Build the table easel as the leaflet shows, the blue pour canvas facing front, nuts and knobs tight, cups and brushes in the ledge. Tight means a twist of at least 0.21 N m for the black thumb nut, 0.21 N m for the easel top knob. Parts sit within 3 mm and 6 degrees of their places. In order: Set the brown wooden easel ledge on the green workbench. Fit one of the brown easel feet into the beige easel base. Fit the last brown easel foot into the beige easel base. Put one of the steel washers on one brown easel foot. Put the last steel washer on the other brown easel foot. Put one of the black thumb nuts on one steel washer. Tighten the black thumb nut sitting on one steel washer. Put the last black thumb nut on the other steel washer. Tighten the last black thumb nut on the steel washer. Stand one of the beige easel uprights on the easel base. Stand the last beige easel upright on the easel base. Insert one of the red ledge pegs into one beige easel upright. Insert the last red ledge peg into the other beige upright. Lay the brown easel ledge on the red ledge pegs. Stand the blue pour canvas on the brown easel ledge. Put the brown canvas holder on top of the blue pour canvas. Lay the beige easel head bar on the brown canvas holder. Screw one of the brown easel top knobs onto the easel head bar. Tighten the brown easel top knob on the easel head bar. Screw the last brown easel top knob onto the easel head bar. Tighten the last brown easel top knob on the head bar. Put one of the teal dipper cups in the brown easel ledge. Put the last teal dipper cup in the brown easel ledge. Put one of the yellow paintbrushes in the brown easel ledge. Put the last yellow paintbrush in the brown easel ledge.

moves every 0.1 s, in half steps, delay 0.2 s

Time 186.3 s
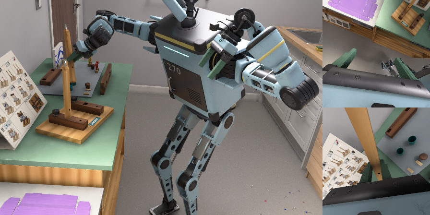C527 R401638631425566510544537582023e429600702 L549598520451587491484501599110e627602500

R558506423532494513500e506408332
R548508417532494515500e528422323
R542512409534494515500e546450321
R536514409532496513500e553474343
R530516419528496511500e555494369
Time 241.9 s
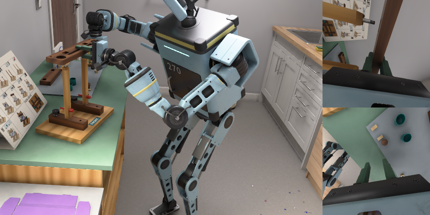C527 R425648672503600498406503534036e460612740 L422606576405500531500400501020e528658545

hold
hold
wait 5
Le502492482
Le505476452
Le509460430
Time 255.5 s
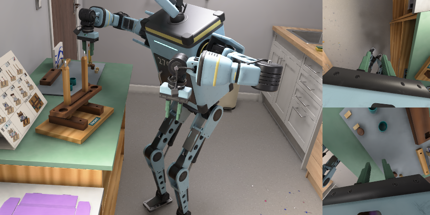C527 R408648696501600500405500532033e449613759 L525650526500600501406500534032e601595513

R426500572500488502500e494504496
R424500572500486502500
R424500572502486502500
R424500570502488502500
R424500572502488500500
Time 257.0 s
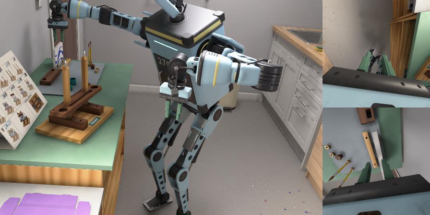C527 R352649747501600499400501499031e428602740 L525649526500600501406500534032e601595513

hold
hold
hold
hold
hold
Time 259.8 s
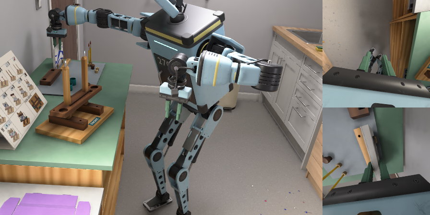C527 R349663749500600500400500499019e426605737 L525650526500600501406500534032e601595513

hold
R500500500500500500494
R500500500500500500504
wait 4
R500486500 L486502499498506504500
R500472500 L470504500495514508500
R500450500 L452504500495524514500
R500434496 L442506499493530517500
R505428484 L436506499490532519500
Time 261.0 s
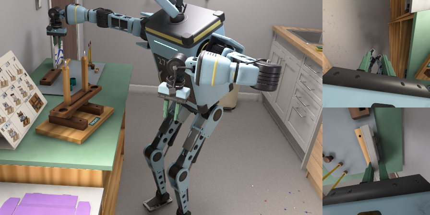C527 R349660749500600500400500499015e426605737 L522650526497600499408498539032e599594513

R513434469 L436508501490532519503
R523448446500502500500 L436506501492532519500
R532460422500504500500 L436506501493532517500
R540464409500506498500 L436506499489532517500e468496493
R540464403498506498500 L436506501486530519500e468494497
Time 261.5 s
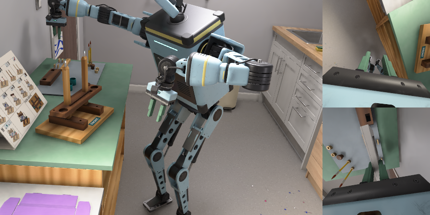C527 R352643742499600500400499499015e429601741 L506652525480598495424488564035e591594511

R540462401 L434506499484530519500
R540464405498504498500 L436506499485530517500
R540462403498506498500 L436504501483530517500
R540462403 L438504503482528519500
R540462401500504500500 L443506509482528519500
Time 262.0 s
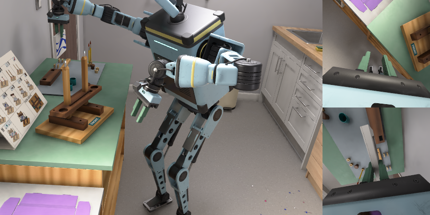C527 R363633718500600501400499504015e433602745 L488653525463593491448488584035e582594510

R540464401500506498500 L449506516483528517500
R540462403498506498500e480476472 L454504524479528516500e474502498
R540462403498504498500 L460504529477526516500e474502500
R540460403500504500500 L467504537477526516500e476506500
R540462403500504500500 L474506544475524516500e472510502
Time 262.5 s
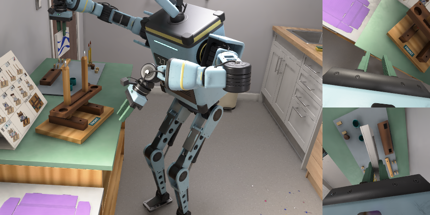C527 R375623692500600501400500509015e429598740 L473655528447584487473498596035e573596509

R540460403498504500500 L478506550475524516500
R540462405498506498500 L483508555475524514500
R540462405500506500500 L483506557475524514500
R540462405500504500500e481460440 L483506561473524516500
R540462405500504500500e489446439 L483506559473522516500
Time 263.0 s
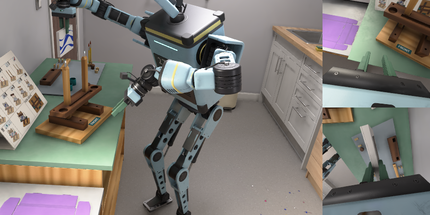C527 R386613667500600500401500513015e422590728 L466656540433572483495519598035e566599509

R538460405498506500500e491448435 L485506557473522514500
R540460405e492452427 L485508557471520514500
R540460405500504500500 L483506559469516513500
R538462407500506500500 L483506557469514513500e432518523
R538462405 L485506557467516513500e431518528
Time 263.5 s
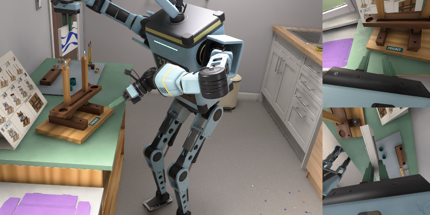C527 R398602641500600500402500518015e419578710 L461658555420557481510544589035e554604511

R540460405500504500500 L485504557467516513500e433518531
R540460405500506500500 L485504557467516513500e435518533
R540462405500506500500 L485506559467516513500e435518537
R540462405498504502500 L485504559467514513500e436518541
R540460405498504502500 L485504559467512513500e434518549
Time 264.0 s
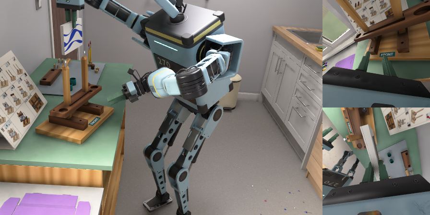C527 R409592616501600501403501522015e421568686 L456659571412541478515570570035e536609518

R540460405500506500500 L485506557465508513500e431520555
R540462405500506500500 L485506557465506511500e433520561
R540462407 L485504557465504511500e436518565
R537470415498504502500 L487504555465504511500e444516566
R532484422e574492408 L489502555467506513500e457520561
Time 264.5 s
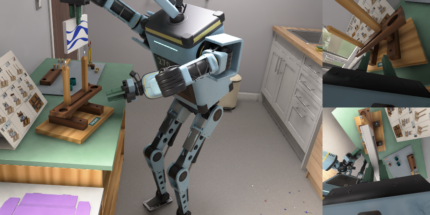C527 R420582590501600501404501527015e432560659 L452660586406523476512590542035e518614532

R521514445e540500449 L487502555467506513500e470540552
R510552473500502502500e488512501 L487506557467504511500e480556547
R498574496e455520530 L488504553469504510500e489552539
R496580504e453524532 L490504543475504508500e494542528
R498578502e460526527 L494502524486502505500e499526514
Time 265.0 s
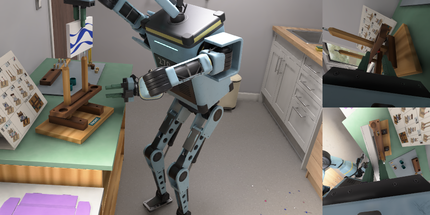C527 R428583573500600501404500529015e444559643 L449661601403505476503599511035e507623547

R502578498e464530521
R502576498e470526518
R500578500
R500578502500500498500
R500578500
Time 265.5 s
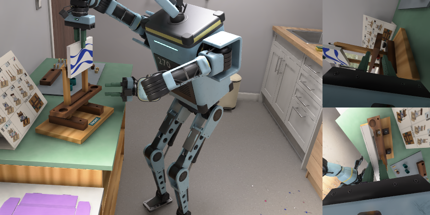C527 R428604573500600500405500530015e433566649 L447662607403499477499600499035e506629551

R500576500
R500574500
R500562500
R500544500
R500522500
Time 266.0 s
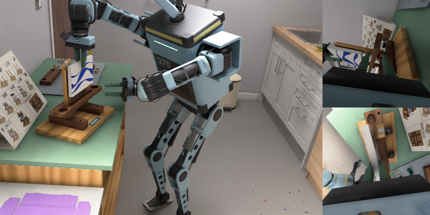C527 R428625574501600500405500530015e427575651 L447662607403499477500600499035e506629551

R500508500
hold
hold
L490500499502502500500
L480500496e509510491
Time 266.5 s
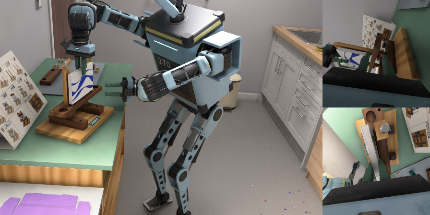C527 R428631573501600500405501530015e426578651 L447662607403499477500600499035e506629551

L472500494e513518487
R500500500 L468500493502500498500e509512493
L466498493
L468500495
L472500496
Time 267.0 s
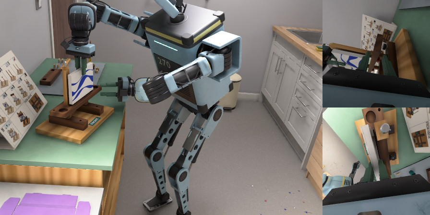C527 R428631573501600500405501530015e426578651 L441662605403500477500600501035e508631549

L476498496
L486498497
hold
hold
L500500500500500500493
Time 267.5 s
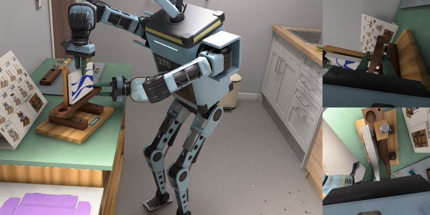C527 R428631573501600500405501530015e426578652 L435662604403500477500600501035e507630549

hold
L500500500500500500493
L502500500500502500493
hold
L500500500500500500493
hold
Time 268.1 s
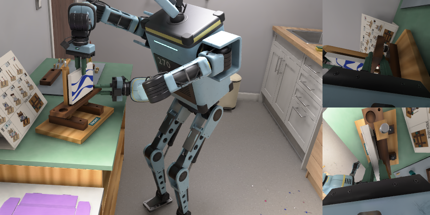C527 R428631573501600500405501530015e426578652 L435662604402500478500600501021e507630549

hold
hold
L500500500500500500493
L500500500500500500504
hold
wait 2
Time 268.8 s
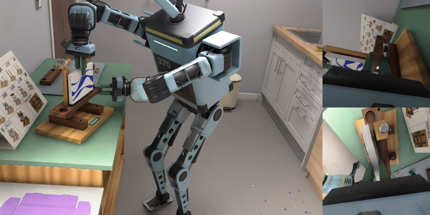C527 R428631573501600500405501530015e426578652 L435662604402500478500600501020e507630549

hold
R498504500
R498508502
R498510502
R498508502
hold
R500502500
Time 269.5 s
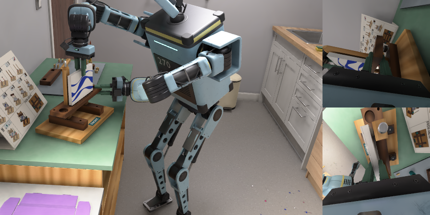C527 R428633574501600500405501530015e425578652 L435662604402500478500600501020e507630549

hold
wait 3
R502500500
hold
hold
hold
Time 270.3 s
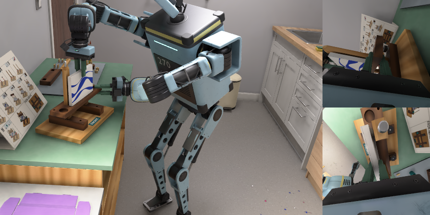C527 R428633574501600500405501530015e425579652 L435662604402500478500600501020e507630549

R500502500
R500506500
R500508500502500502500
R500508500
R500512500
R498514500
R498516500
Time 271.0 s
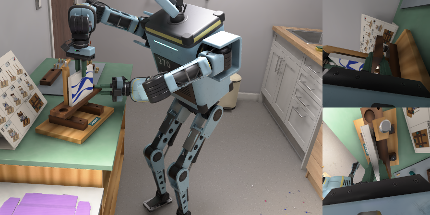C527 R428634574500600500405500530015e425579652 L435662604402500478500600501020e508630549

hold
L500500500
hold
R500500500500500500512
hold
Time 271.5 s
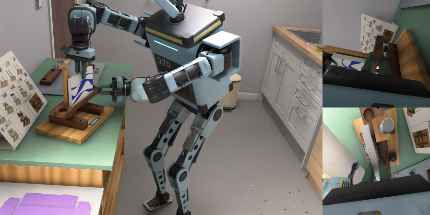C527 R428636574500600501405500530015e425580651 L435662604402500478500600501020e507630549

hold
hold
hold
hold
R500486500
R500472500
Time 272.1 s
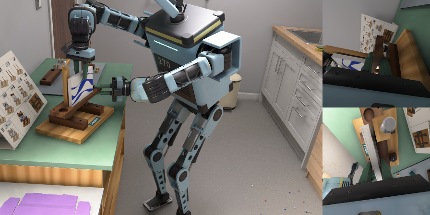C527 R428636574500600501405500530027e425580651 L435662604402500478500600501020e507630549

R500458500
R496452504500500500513
R475458516
R449470532500498500525e492486527
R426484546500496498500
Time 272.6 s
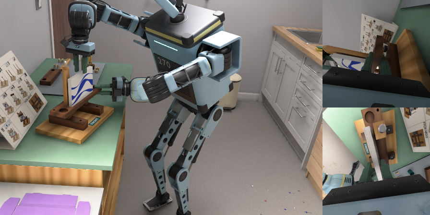C527 R427628574500600501405499530027e426576652 L435662604402500478500600501020e507630549

R413488555500494500512
R407490559500494500500
R407488559500496500512
R407490559500496500500
R407490559500494500500
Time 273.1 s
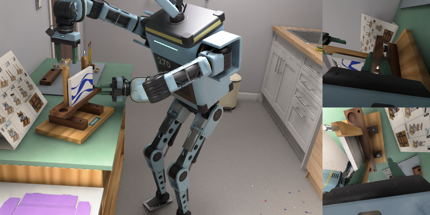C527 R408622586500600501403500526064e422576662 L435662604402500478500600501020e508630549

R409490561500494500500
R410490565500496502500
R416492571500496502500
R422494576500494500500
R427496582
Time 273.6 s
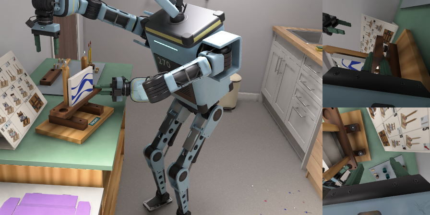C527 R382619601500600500402500522076e419579669 L435662604402500478500600501020e508630549

R433496589502496500500
R438498591500494502500
R442500594500494502500
R444500596500496500500
R446502596500496500500
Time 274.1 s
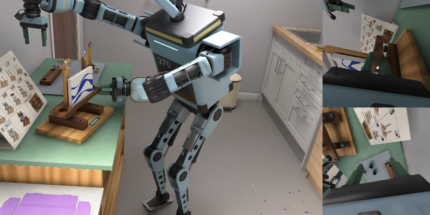C527 R363618623501600500401501517076e416581677 L435662604402500478500600501020e508630549

R452514596500494500500
R460528595502494500500
R475550590502494500500e497516566
R489568585500494500500
R504582575
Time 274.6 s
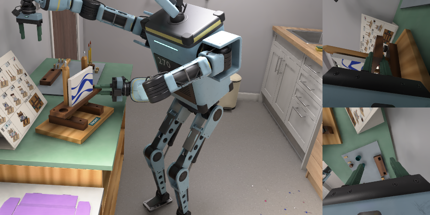C527 R349621649501600500401501512076e414584686 L435662604402500478500600501020e508630549

R515592565500496500500
R519590560500494500500
R521590560500494500500
R519590560500496500500
R519590562500496500500
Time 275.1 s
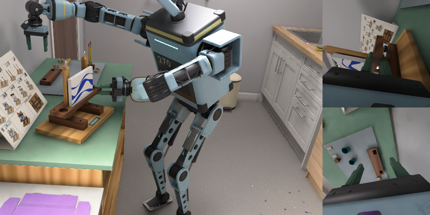C527 R349643668500600500400500507076e415592709 L435662604402500478500600501020e508629549

R519592560500494500500
R519590558498494500500
R514578549
R511566537500498500500
R507550519
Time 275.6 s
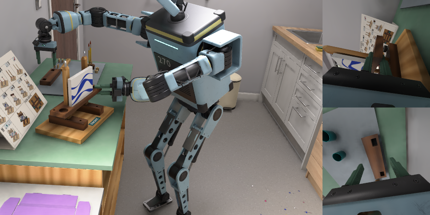C527 R354667685500600500400500502076e420602725 L435662604402500478500600501020e508629549

R503536506
R500518500
hold
hold
hold
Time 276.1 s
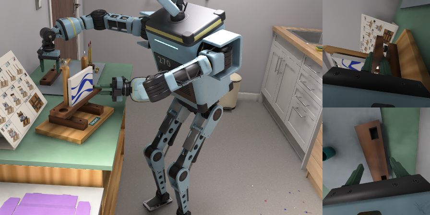C527 R355679690500600500400500501076e421606728 L435662604402500478500600501020e508629549

hold
hold
R498498500
hold
hold
hold
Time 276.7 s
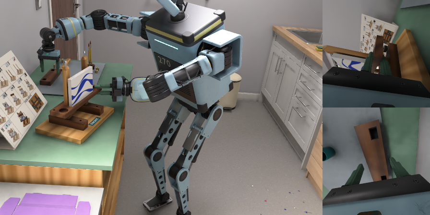C527 R355679690500600500400500501076e421606728 L435662604402500478500600501020e508629549

R502512500
R502522500500498500500
R502530500
R500532500
R500530500
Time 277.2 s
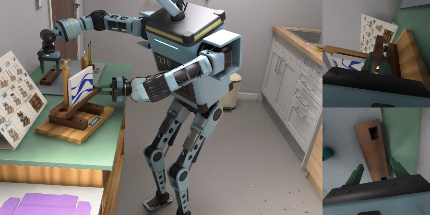C527 R355682690500600500400500501076e421606727 L435662604402500478500600501020e508629549

R500524500
R500514500
hold
hold
R500500500500500500460
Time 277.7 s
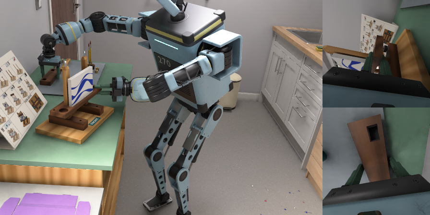C527 R355688690500600500400500500076e420609726 L435662604402500478500600501020e508629549

R500500500500500500460
R500500500500500500460
R500500500500500500460
R500498500500500500490
R500498500500500500490
R500500500500500500490
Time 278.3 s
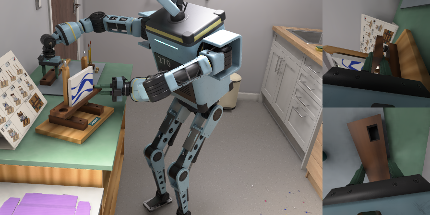C527 R355688690500600500400500500060e420609726 L435662604402500478500600501020e508629549

hold
hold
hold
hold
R500486500
R500472498
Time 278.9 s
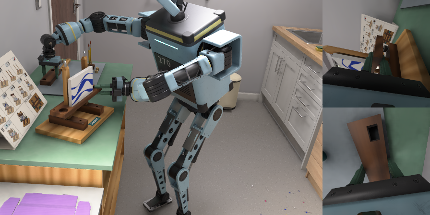C527 R355688690500600500400500500060e420609726 L435662604402500478500600501020e508629549

R500458496
R501446492
R502428478500502500500
R503416464500504500500
R504408456500506500500
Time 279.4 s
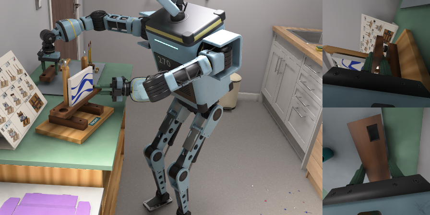C527 R355680689500600500400500500060e421606727 L435662604402500478500600501020e508629549

R504404454e490468481
R504402454500504498500e492464477
R504400452500504500500e490466473
R504402452500506500500e489466469
R504402452e489462463
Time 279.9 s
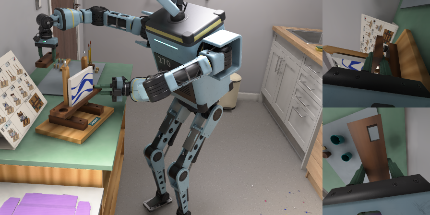C527 R356655678500600500400500505060e419599724 L435662604402500478500600501020e508629549

R504402454500504498500
R502400454500504500500
R504404454500506500500
R506402452
R511406445500504500500
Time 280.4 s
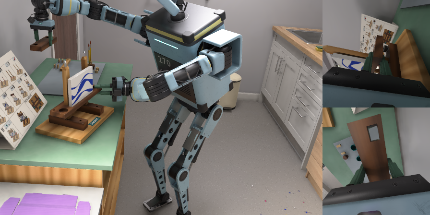C527 R358629666500600500400501509060e417589714 L435662604402500478500600501020e508629550

R518418433500506500500
R529436420500506500500
R539456413500504500500
R548476410500504500500e504476454
R552490406500506500500
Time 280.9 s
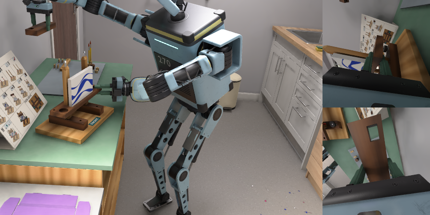C527 R362607649501600499401501514060e416578698 L435662604402500478500600501020e508629550

R554498404
R552498404500504500500
R556500406500504500500
R558500408500506500500
R562498411
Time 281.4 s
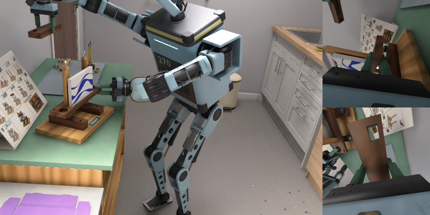C527 R377604624501600500402501518060e417574685 L435662604402500478500600501020e508629549

R565498415498504500500
R571500420498504500500
R575500422500504500500e518486449
R578498424500504500500
R580498426500506500500
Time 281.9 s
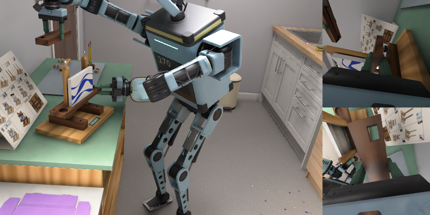C527 R394604601500600500403501522060e420573671 L435662604402500478500600501020e508629549

R580498426
R578498428500504500500
R572500434498504500500
R559506445498504500500
R535516467
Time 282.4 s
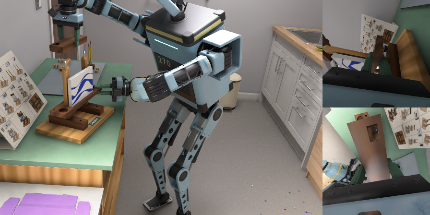C527 R416604582500600500404500526060e427570656 L435662604402500478500600501020e508629549

R513522487
R500516498500500500500
hold
hold
hold
